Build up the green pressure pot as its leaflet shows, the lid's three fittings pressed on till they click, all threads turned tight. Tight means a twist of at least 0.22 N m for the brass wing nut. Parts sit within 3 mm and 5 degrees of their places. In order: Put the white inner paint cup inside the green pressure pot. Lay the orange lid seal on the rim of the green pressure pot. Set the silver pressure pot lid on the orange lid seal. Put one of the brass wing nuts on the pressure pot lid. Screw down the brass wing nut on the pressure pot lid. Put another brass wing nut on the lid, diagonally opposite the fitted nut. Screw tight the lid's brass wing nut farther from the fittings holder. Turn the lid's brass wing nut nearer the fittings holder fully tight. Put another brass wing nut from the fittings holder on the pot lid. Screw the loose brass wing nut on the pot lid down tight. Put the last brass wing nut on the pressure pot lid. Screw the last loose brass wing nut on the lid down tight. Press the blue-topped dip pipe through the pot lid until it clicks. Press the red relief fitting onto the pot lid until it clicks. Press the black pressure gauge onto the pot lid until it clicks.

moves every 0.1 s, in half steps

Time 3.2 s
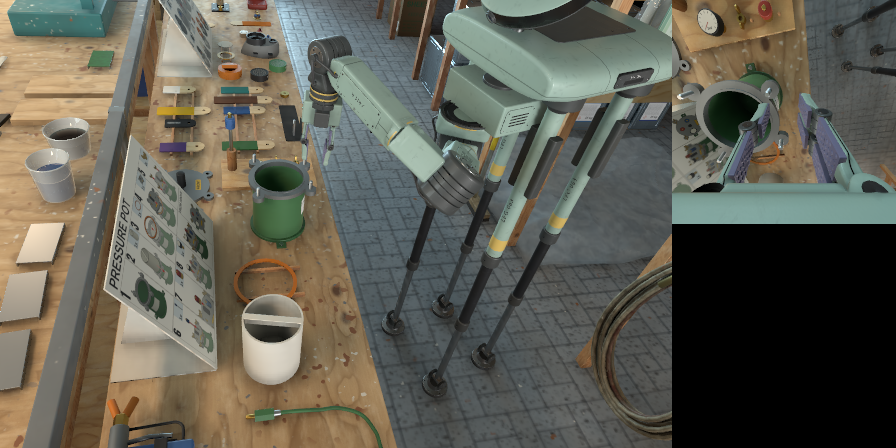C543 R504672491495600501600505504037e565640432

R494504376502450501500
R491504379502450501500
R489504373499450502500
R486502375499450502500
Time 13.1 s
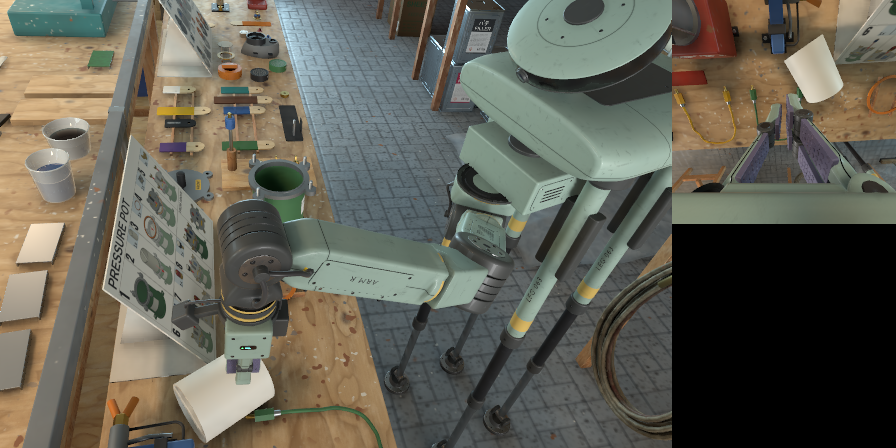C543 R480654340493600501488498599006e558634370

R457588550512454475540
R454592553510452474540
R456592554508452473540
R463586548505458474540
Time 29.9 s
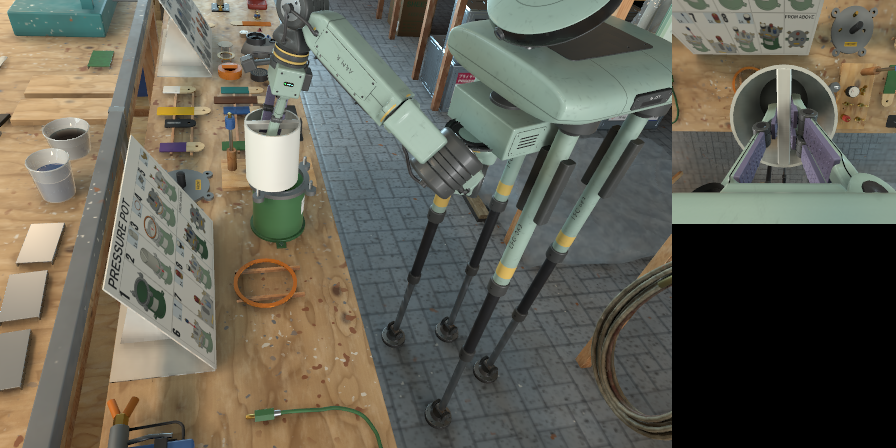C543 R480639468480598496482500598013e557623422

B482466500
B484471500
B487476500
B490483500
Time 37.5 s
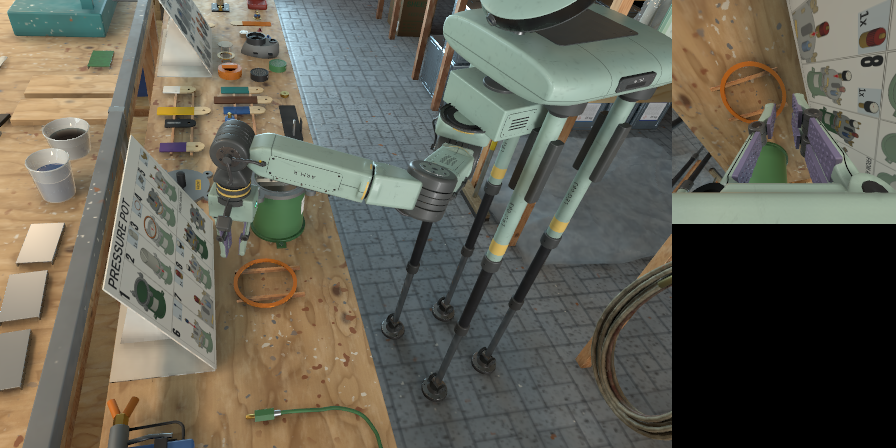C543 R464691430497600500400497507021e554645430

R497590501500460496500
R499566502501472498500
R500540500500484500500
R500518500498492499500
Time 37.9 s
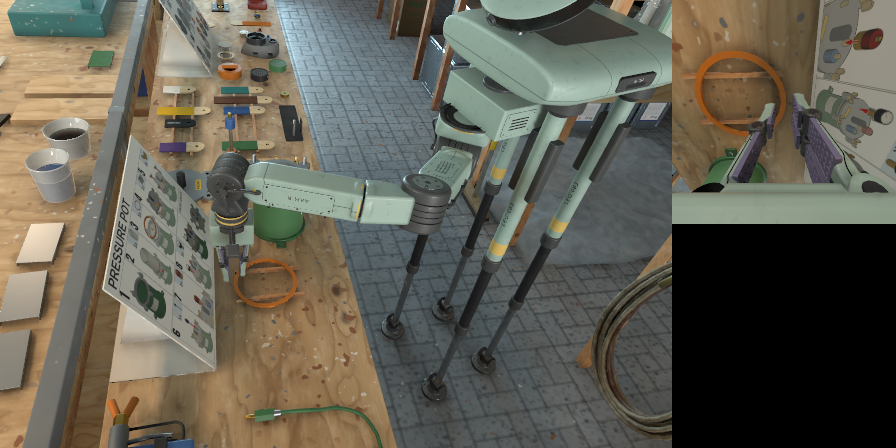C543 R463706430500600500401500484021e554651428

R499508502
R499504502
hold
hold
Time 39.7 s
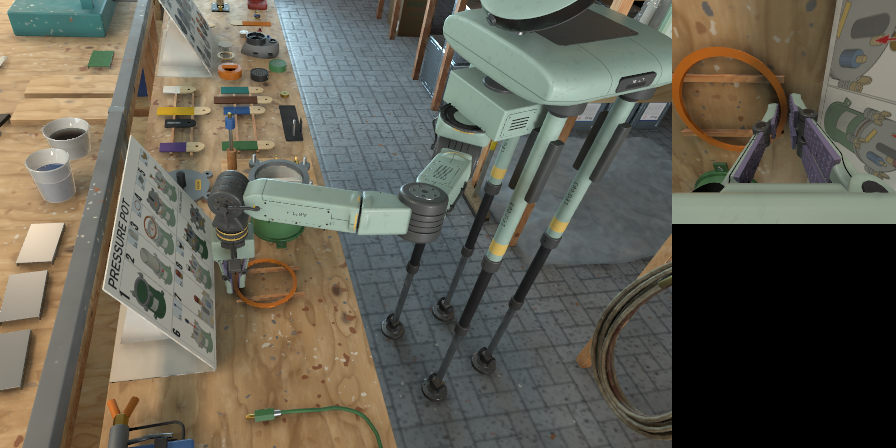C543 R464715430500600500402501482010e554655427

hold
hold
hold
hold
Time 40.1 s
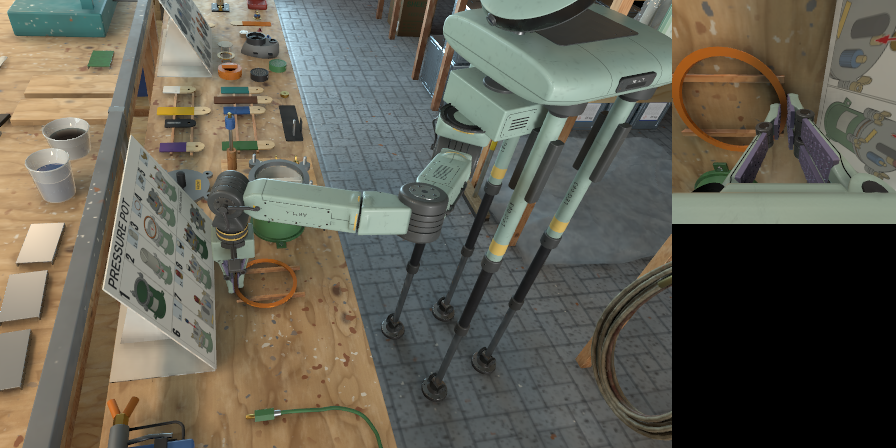C543 R464715430500600500402501482007e554655427

hold
R500472500500506500500
R500442500500514500500
R500410500500528500500
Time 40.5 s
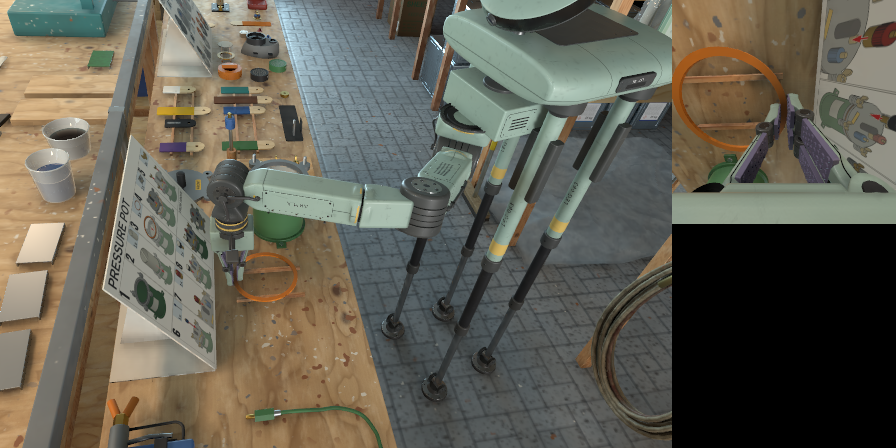C543 R464709430500600500401500487007e554653428

R499388502500540500500
R499376502500546500500
R502378505500550500500
R507386526500556500500
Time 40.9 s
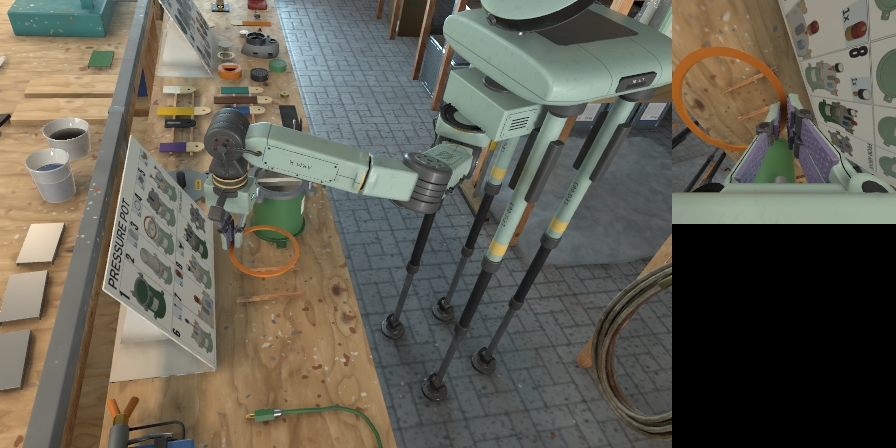C543 R464680431500600500404499526007e552642433

R512404552501558498500
R518434582501558498500
R525466608500556500500
R528490618500552500500e505498498
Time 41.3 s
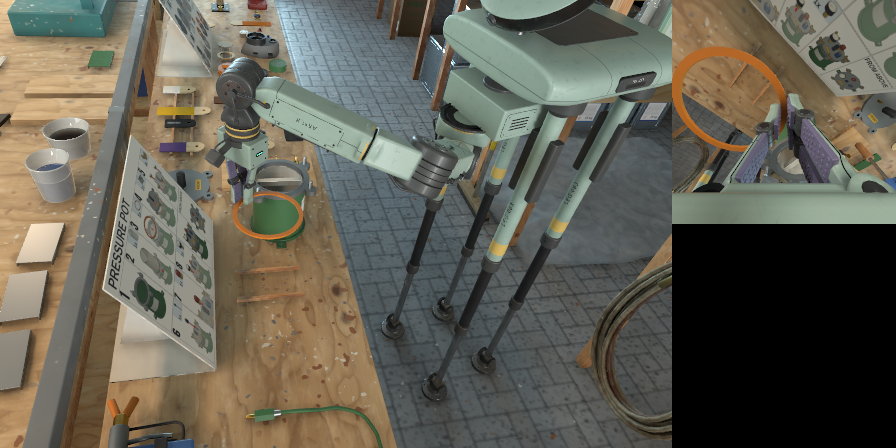C543 R468668448500600500421500561007e553635436

R530498618501548498500
R529504620503546499500
R529504620503546499500
R529504620501548498500
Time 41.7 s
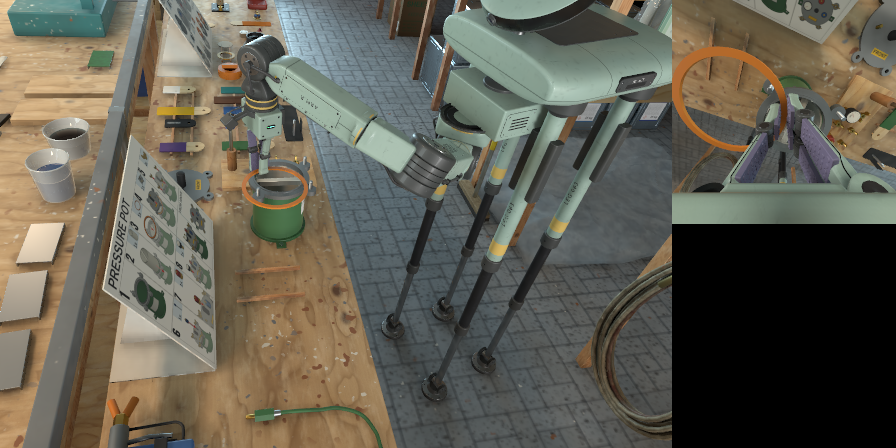C543 R475668477500600499452500588007e552634437

R529506622501546498500
R527510615503544499500
R525514599503538499500
R513518561503524499500
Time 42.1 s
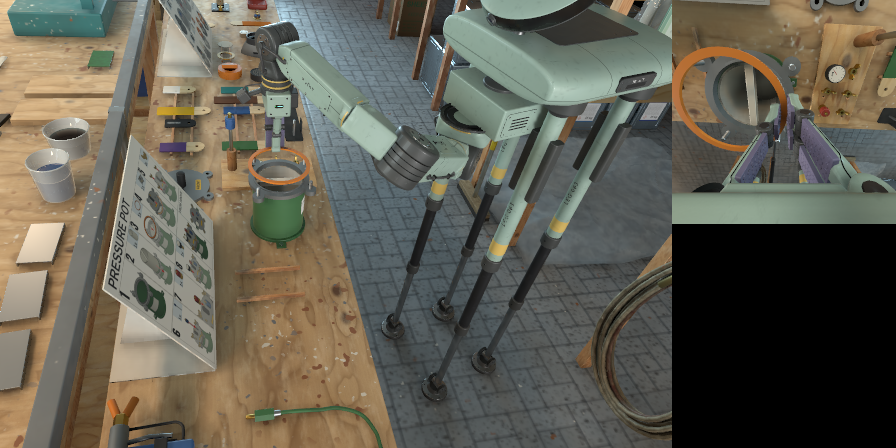C543 R480670500500600499481501598007e545634441

R504516523
R501512503
R501506498
hold
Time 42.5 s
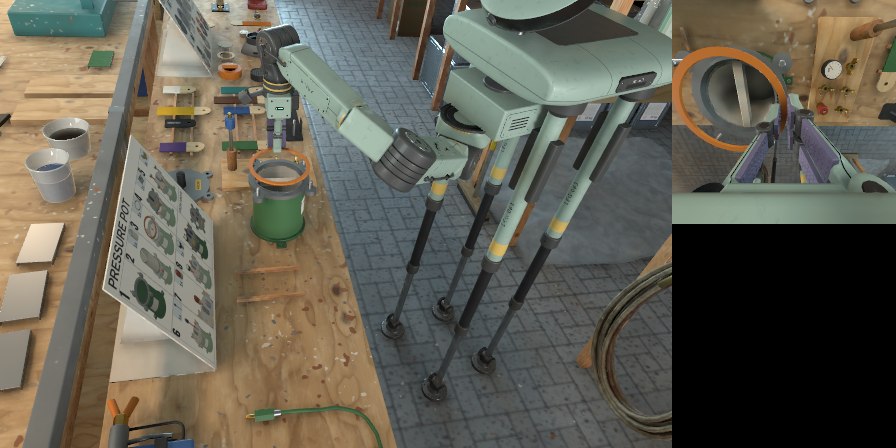C543 R481672501501600500482500598007e544636441

R498502499
hold
hold
hold
R500508500
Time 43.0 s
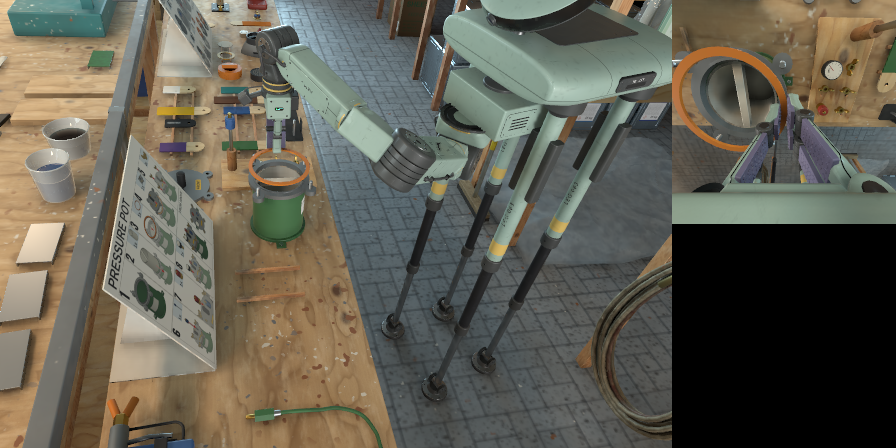C543 R480672501501600500482500598007e543636441

R500518500499500502500
R501522498
R501522498
R500520500502500501500
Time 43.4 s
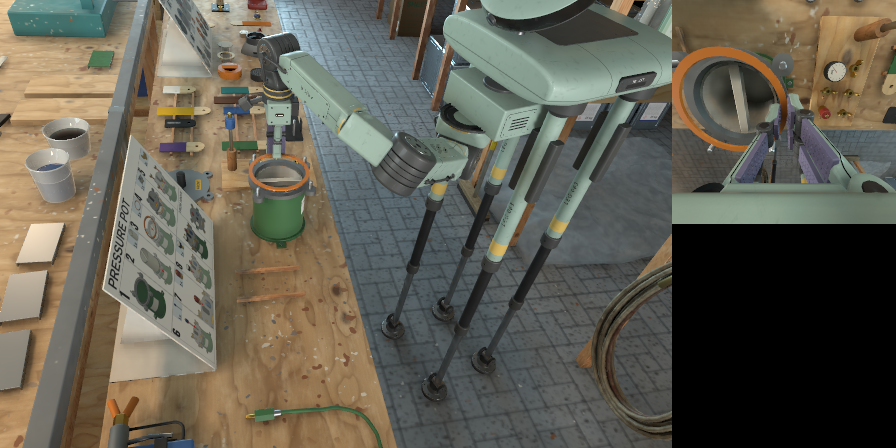C543 R480677501500600500482500598007e544637440

R500516500
R500510500
R500508500
hold
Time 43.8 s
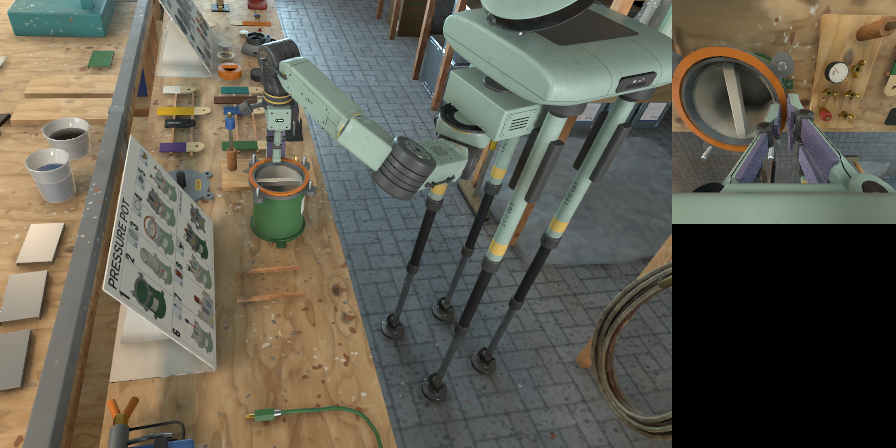C543 R480679501499600501482499598007e544639439

hold
hold
R501502498500500500510
R501502498500500500507
hold
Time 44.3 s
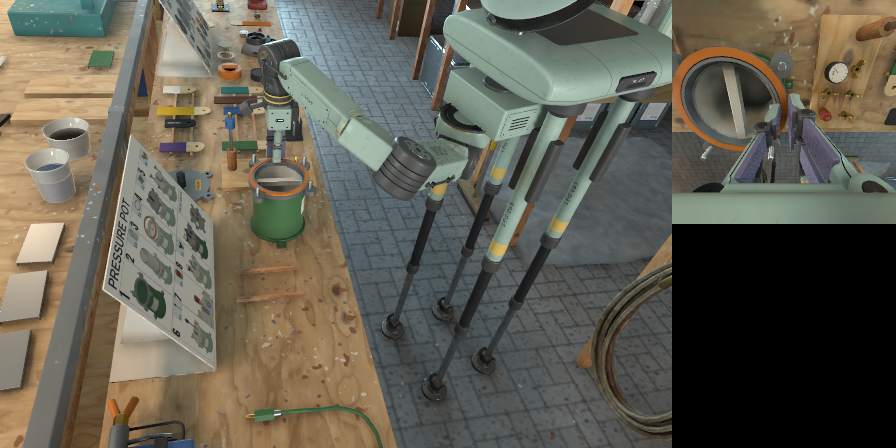C543 R480679501499600501482499598013e544639439

hold
hold
R500502500
hold
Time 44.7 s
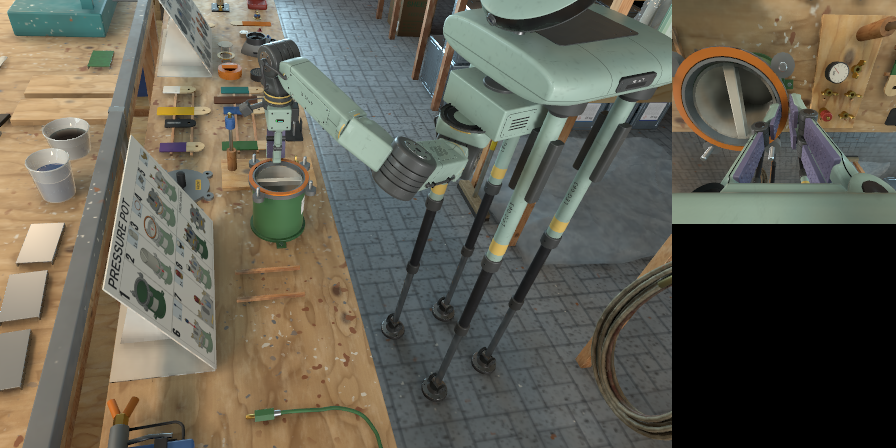C543 R480679501499600501482499598014e544639439

hold
R500476500498500499526
R494450500500502500500
R465444508501514503500
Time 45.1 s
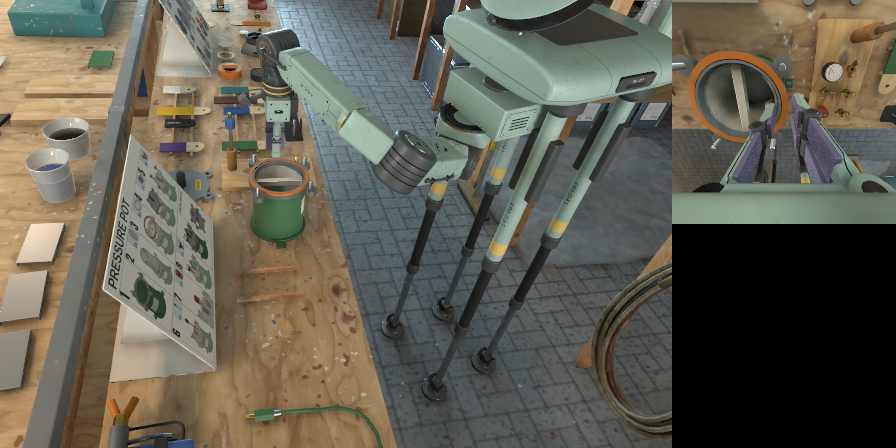C543 R479672501499600501484499599024e544636441

R432460515500524504500
R406496522500526504500
R393530524500524504500
R388546524500522506500
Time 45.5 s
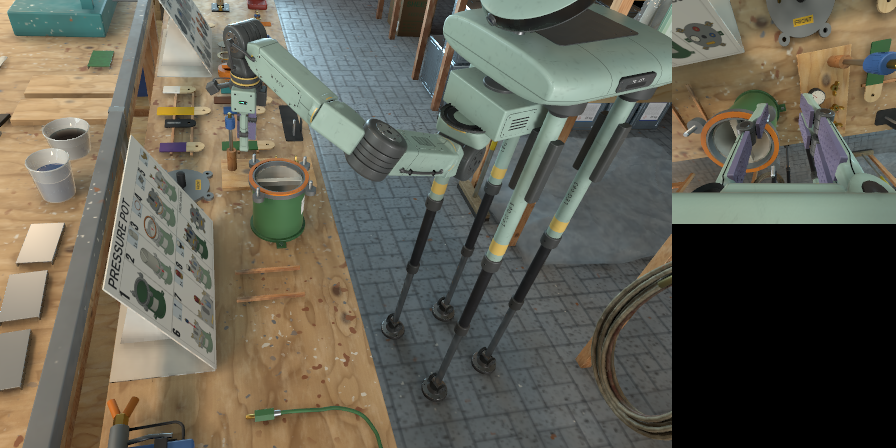C543 R462672505497600502501498600041e531638451

R388548526499522508500
R388548526499522508500
R388548524500522506500
R390550525500522506500
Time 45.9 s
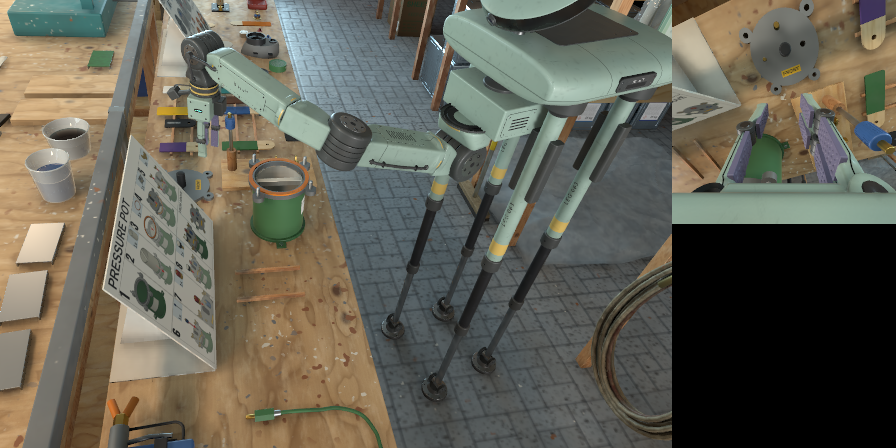C543 R434683510494600503519498598041e517645467

R396552525499522508500
R418562520499518508500
R442570512499516508500
R469556503498510506500
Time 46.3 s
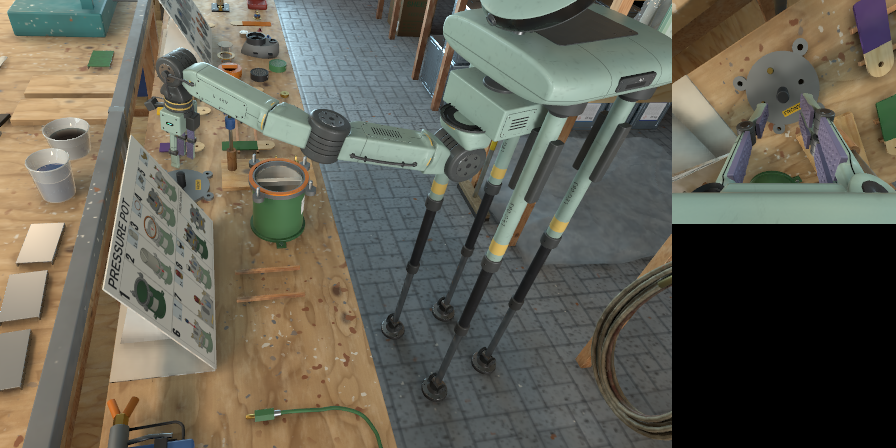C543 R418696514491600504532499595041e508652483

R489536502499506504500
R497518501
R500508500
R500504500
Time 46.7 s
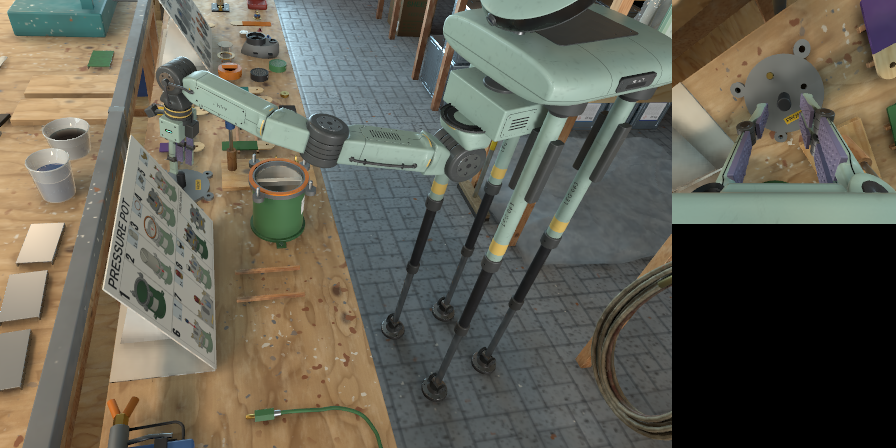C543 R418700514490599503534500594041e507655482

hold
hold
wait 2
R498514499
R498530499
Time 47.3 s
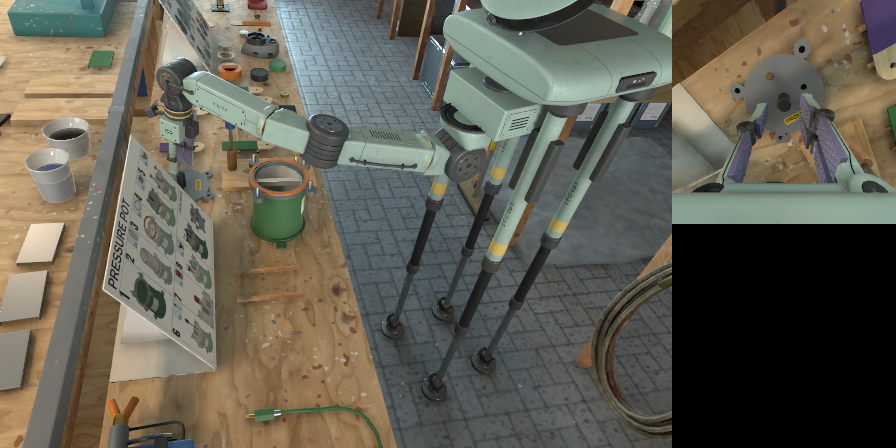C543 R418701514490599503534500594041e507655482

R498542499
R498544499
R500536500
R502526501
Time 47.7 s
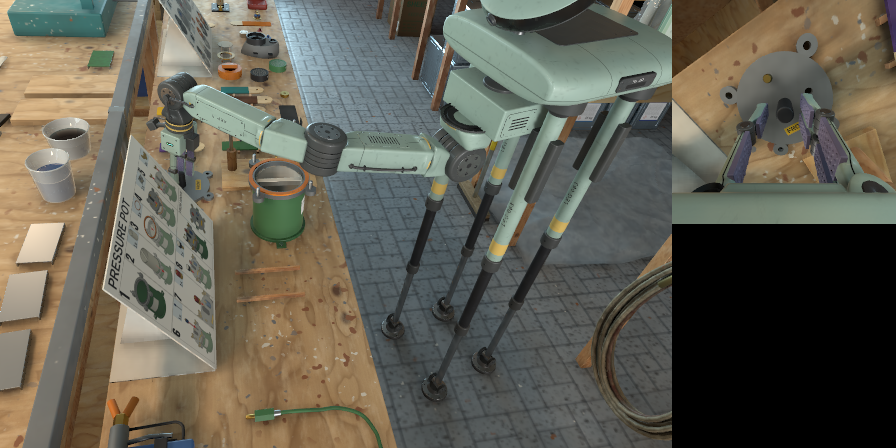C543 R417710514490599503534500594041e507660480

R500514500
hold
hold
R500498500500500500460
hold
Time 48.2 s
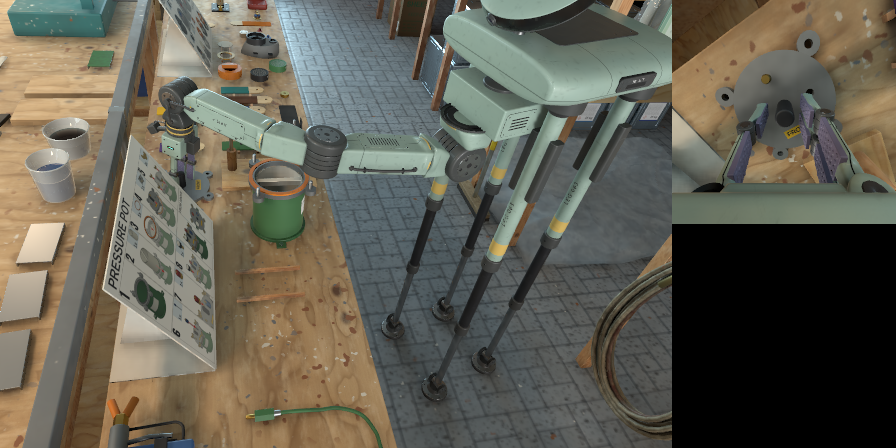C543 R417711514490599503534500594040e507660479

hold
hold
hold
R500500500
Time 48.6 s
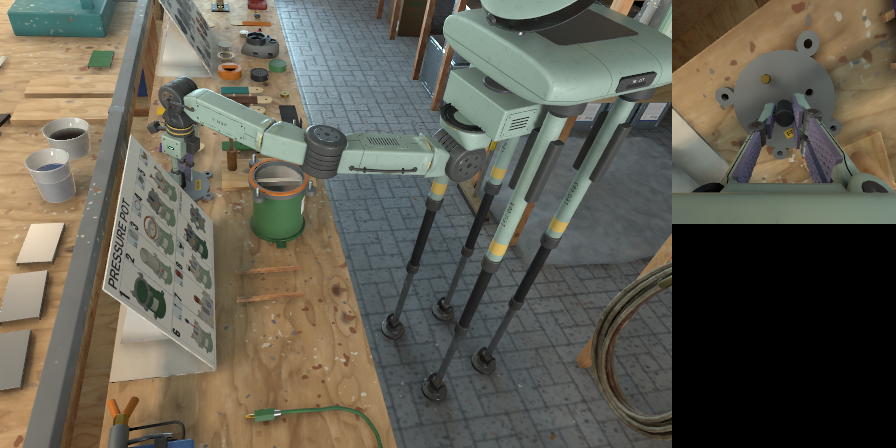C543 R417711514490599503534500594021e507660479

hold
hold
hold
hold
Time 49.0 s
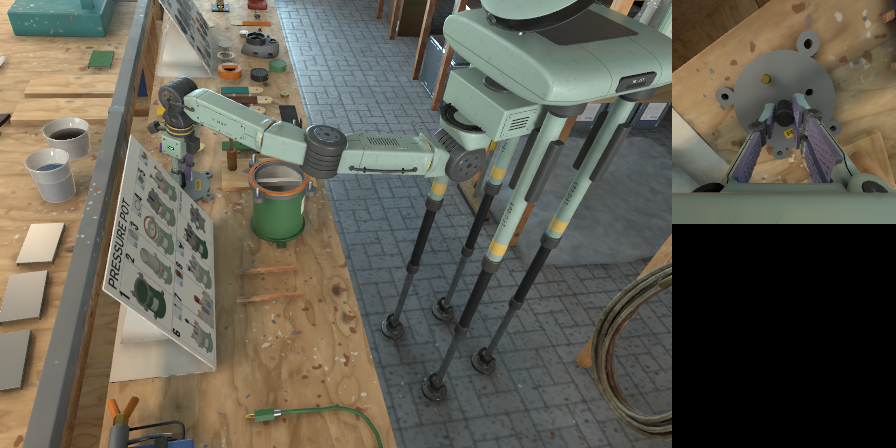C543 R417711514490599503534500594021e507660479

R500474500
R500444500
R500406500
R502382501500502500500
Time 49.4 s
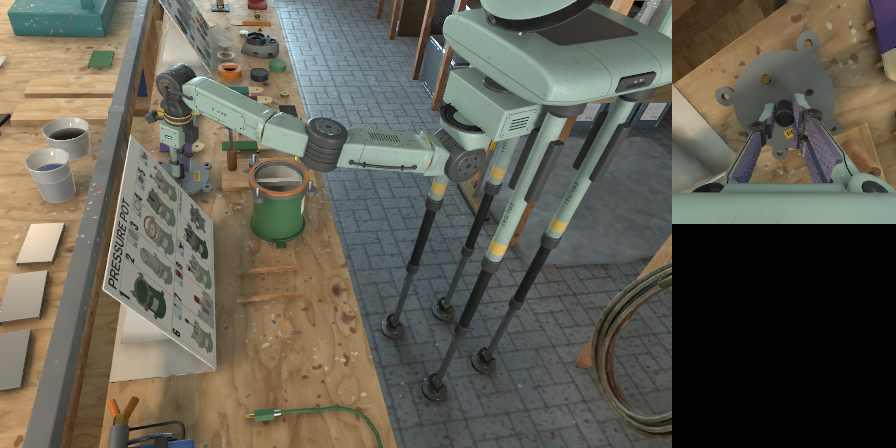C543 R417701514490599503534500594021e507655482

R507374498
R520380493
R544396480
R570410467
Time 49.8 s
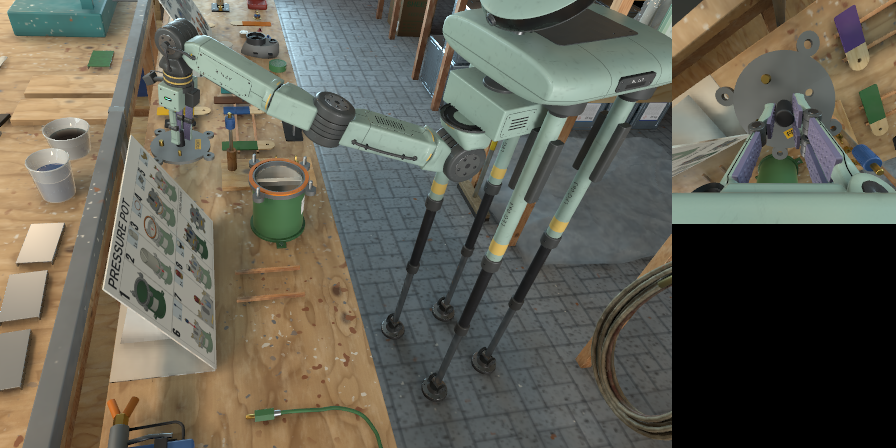C543 R422675512490599503535500594021e510643485

R592436456
R604460452e561484384
R609474449
R612476448
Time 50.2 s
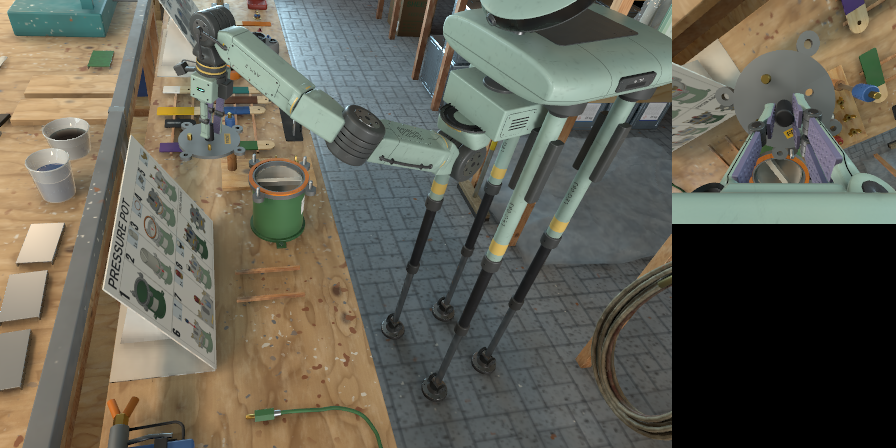C543 R441666504489599503535501594021e524638460

R612474448501502498500
R612472448
R611474450
R606480452
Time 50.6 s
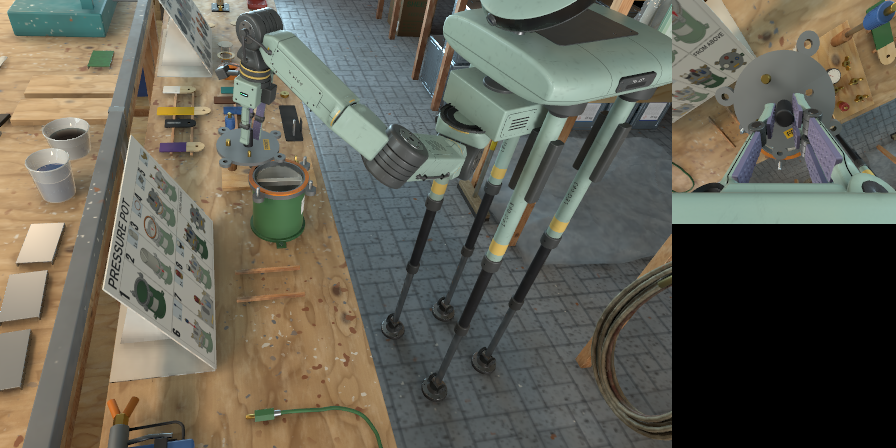C543 R465660493489599503535501594021e543635442

R590504459
R572528467
R541536481
R515528493
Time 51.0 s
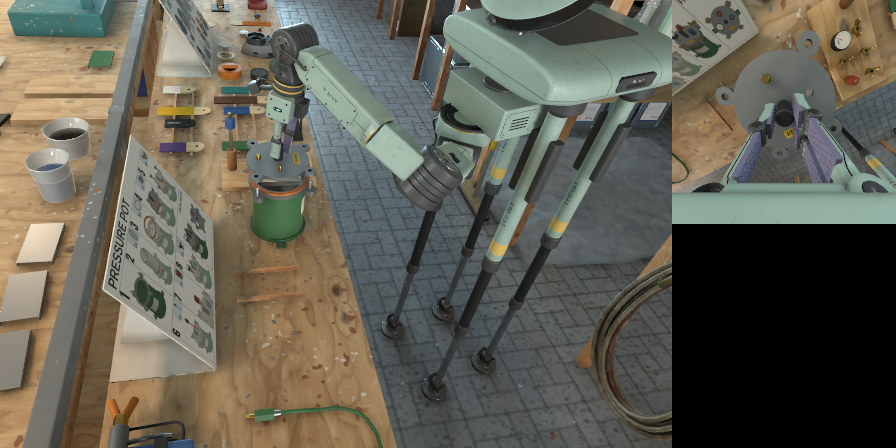C543 R483664484489599503535501594021e555639432

R502516501
R500508500
hold
hold
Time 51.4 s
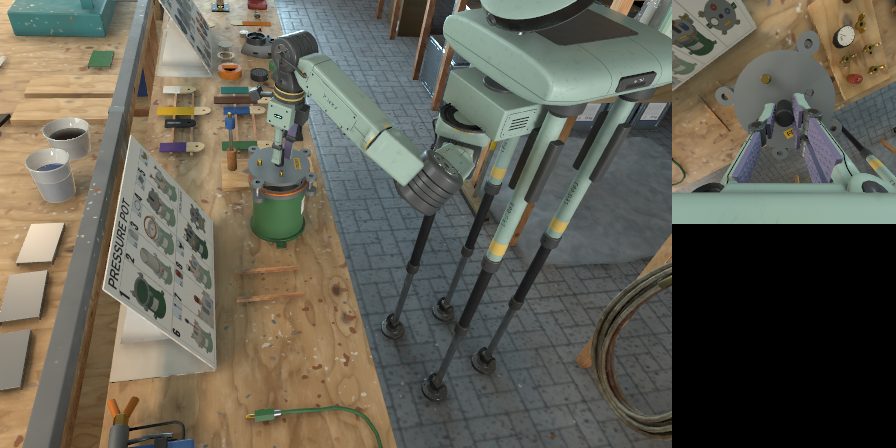C543 R483667484490599503535500594021e556640431

hold
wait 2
R501504503
R501512503
R500516500
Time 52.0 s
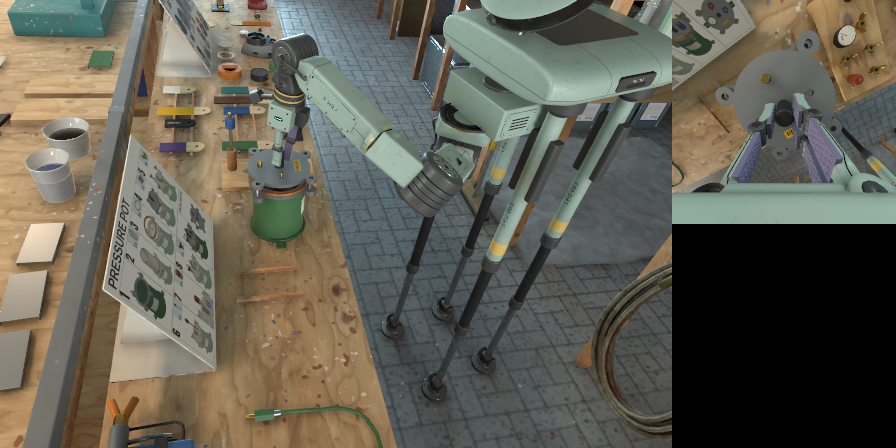C543 R483669485490599503535500594021e556641431

R501516498
R502516501
R502516501
R500512500
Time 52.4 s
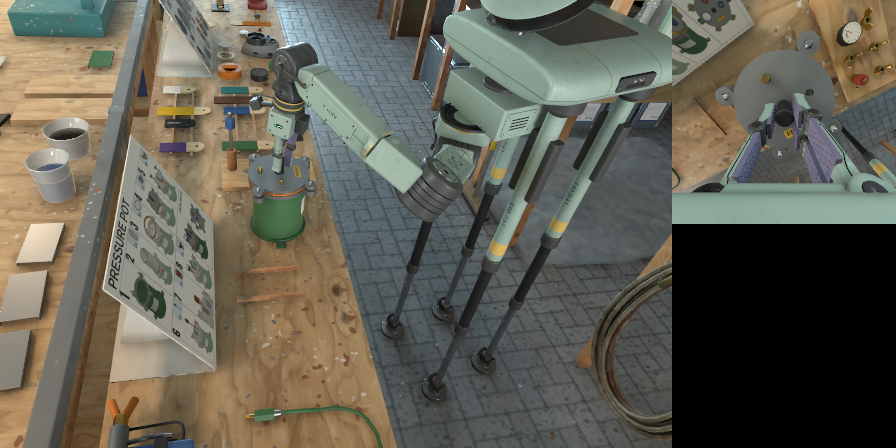C543 R484673485490599503535500594021e556643430

R500508500
hold
hold
R500498500
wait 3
R500500500500500500513
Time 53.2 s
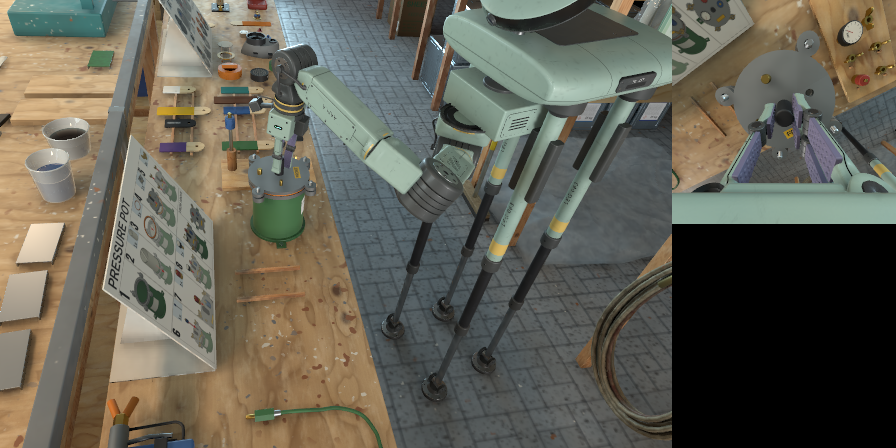C543 R483673485490599503535500594021e556643430

hold
hold
hold
hold
hold
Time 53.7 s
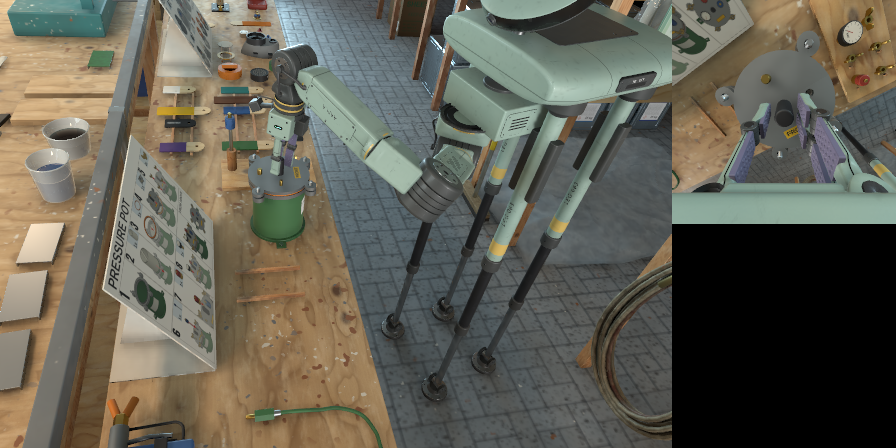C543 R483673485490599503535500594034e556643430

R500492500
R500472500
R502446505500508500500
R503422516496528499500
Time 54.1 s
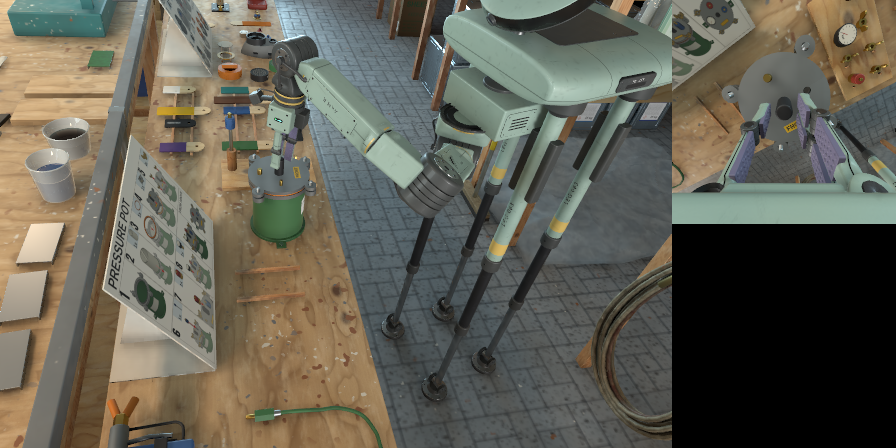C543 R484667485490599504538500593034e556640431

R506434536494544498500
R511486568495552496500
R512534588493554495500
R512562592495548496500
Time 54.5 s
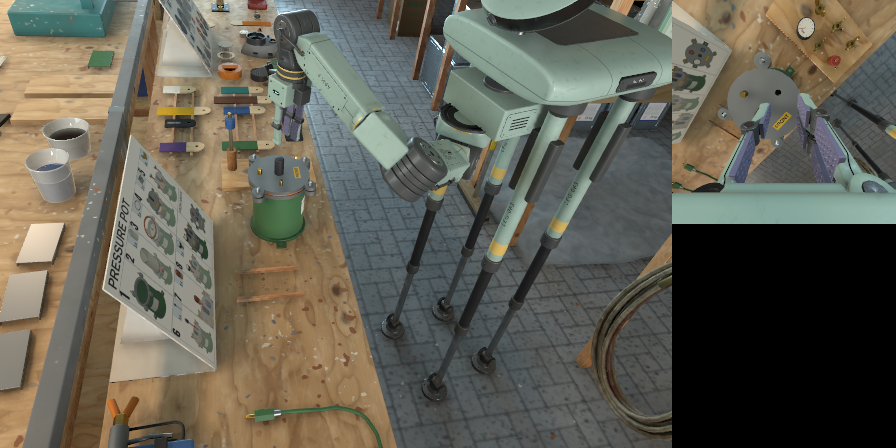C543 R485662498494600502569503573034e547638438

R513570590497544497500
R514572587497542497500
R514572589499542497500
R515572591499540497500
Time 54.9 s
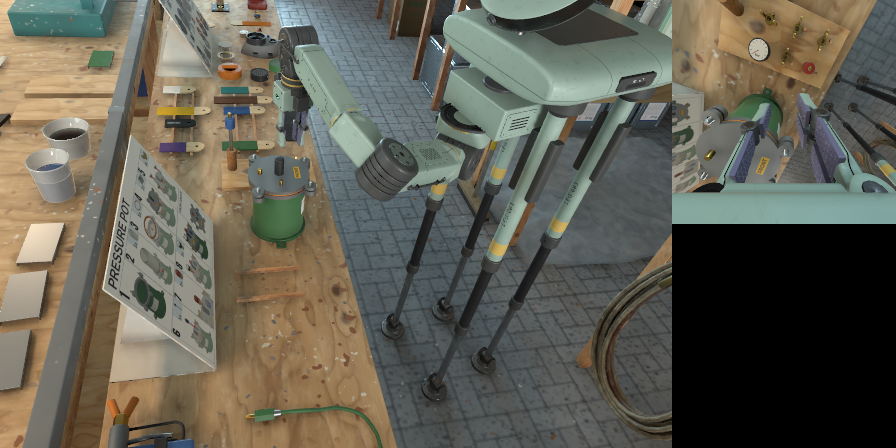C543 R488678518497600501588503547034e535644444

R514572589499540497500
R514572589500542496500e441538548
R513572584500540496500e444538552
R513572578501536498500e451538550
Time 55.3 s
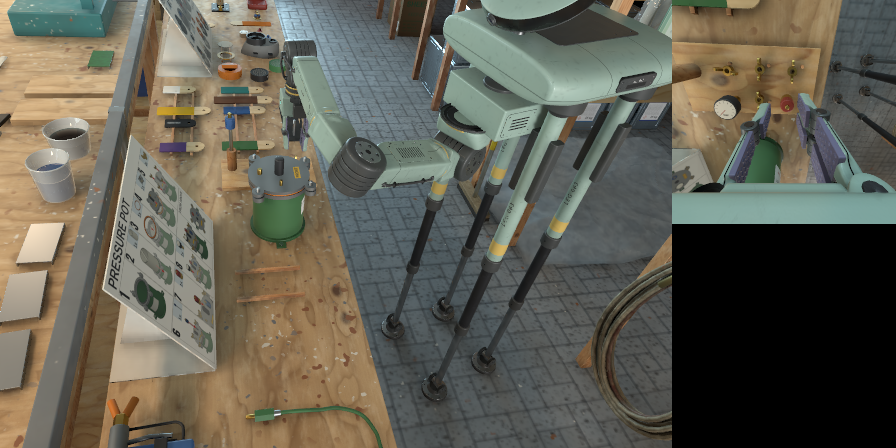C543 R491692535499600500598500520034e522651455

R508558557501526498500
R504540529
R500520506502504501500
R500506500
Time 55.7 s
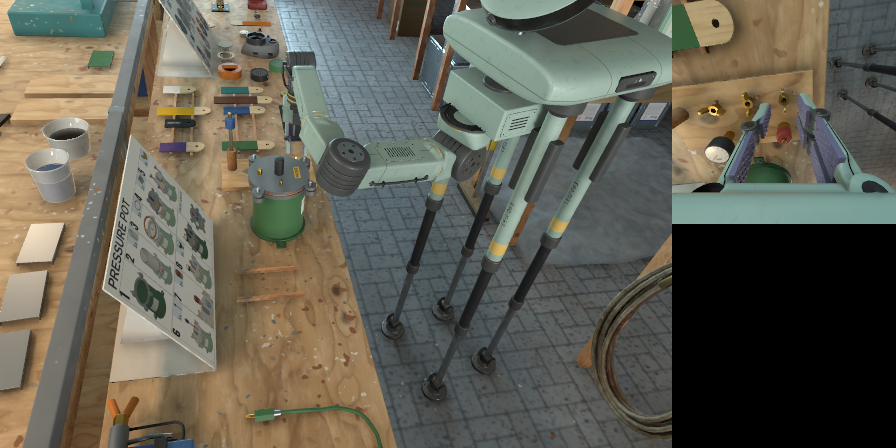C543 R492703545501600500600499505034e518656459

R500502500
hold
hold
hold
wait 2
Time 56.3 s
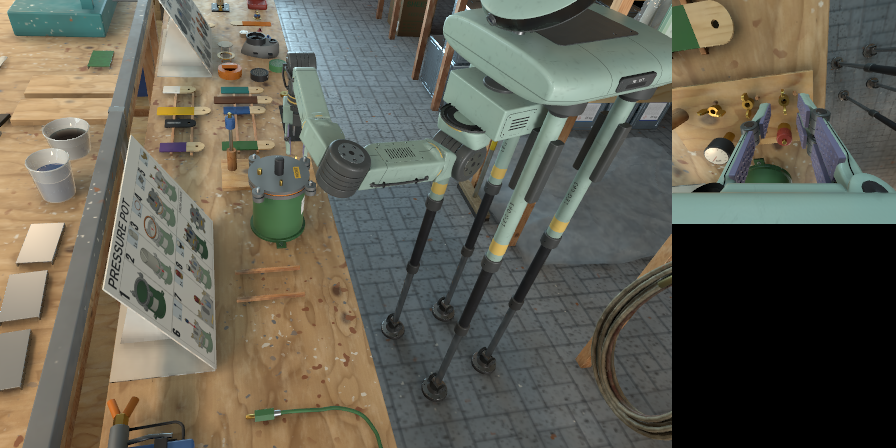C543 R492704545500600500600500504034e518656459

R500520500
R499538497497502501500
R499542497
R500534500
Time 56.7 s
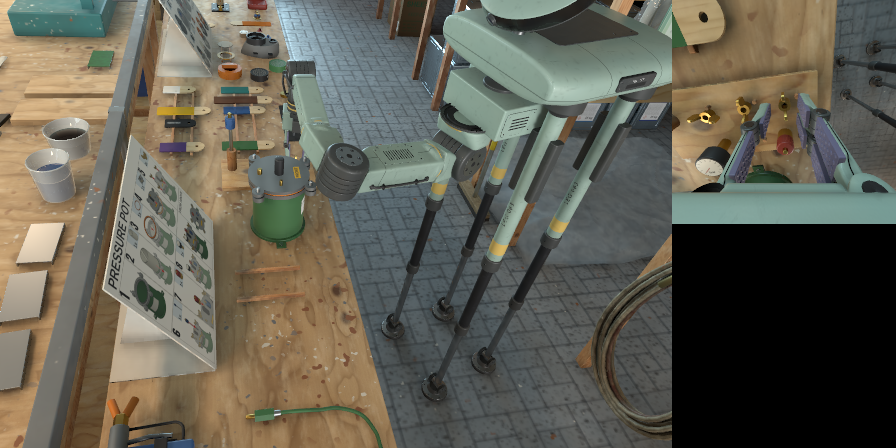C543 R492710545500600499600500503034e517659459

R500518500
R500504500
hold
R500502500500500500466
hold
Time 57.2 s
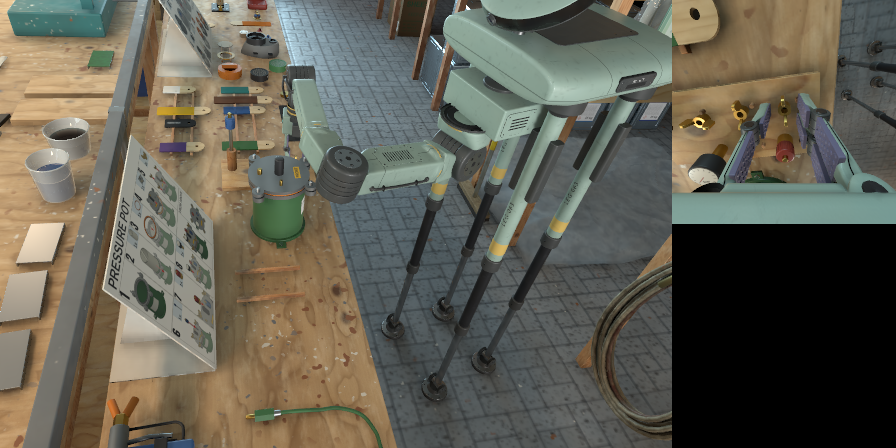C543 R492712545500600499600500503034e517660459

hold
hold
hold
hold
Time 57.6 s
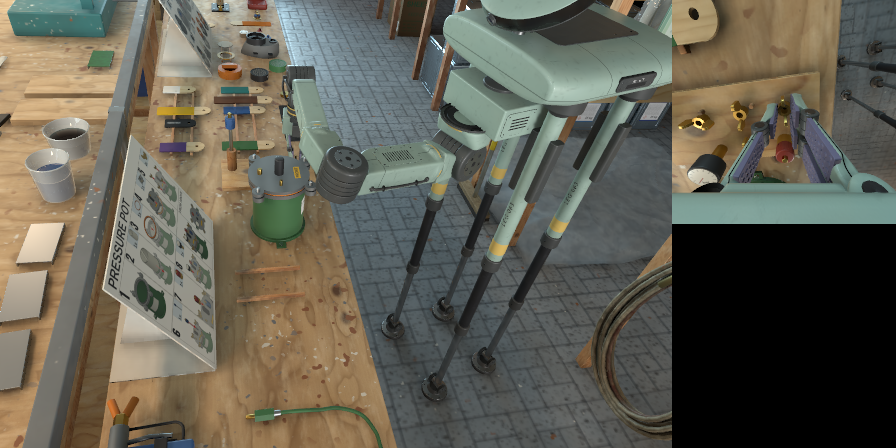C543 R492712545500600499600500503016e517660459

hold
hold
hold
hold
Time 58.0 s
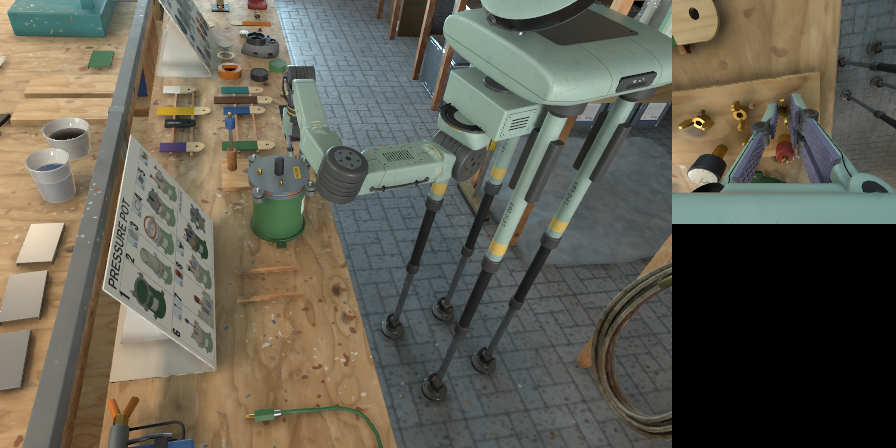C543 R492712545500600499600500503015e517660459

R500482500500494500500
R501464498500482500500
R503450482500454500500
R503442463500428500500
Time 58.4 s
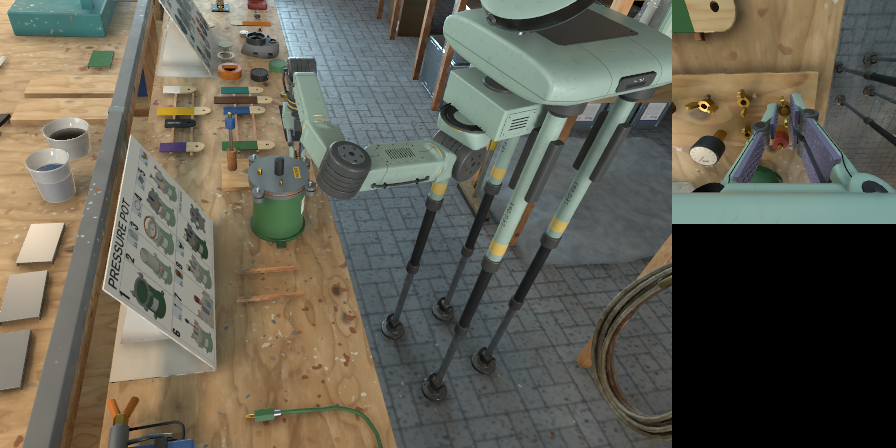C543 R492706543500600499598500521015e519655458

R505440453500416500500
R506440449500412500500
R507440447500412500500
R505440446501412498500e548456469
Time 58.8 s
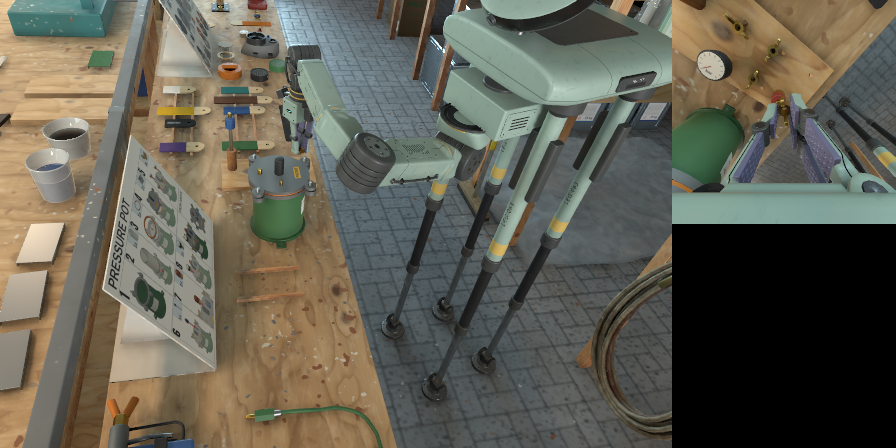C543 R494692532499600500564500576015e529644450

R505442446499414497500
R507442447498414499500
R507440447500414500500e553458477
R507440447500412500500e543480478
